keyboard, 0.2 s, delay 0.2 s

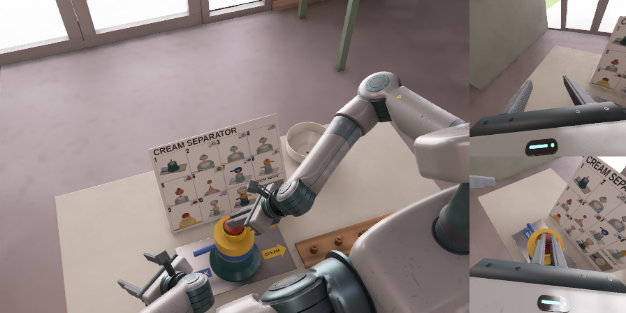R -20 1107 677, -58 78 24, 41 2 91, 12. L -269 1098 527, -66 57 49, 60 0 80, 82. Camera 2130, -1 77 63, 100 2 0

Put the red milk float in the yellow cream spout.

R> f6 x12
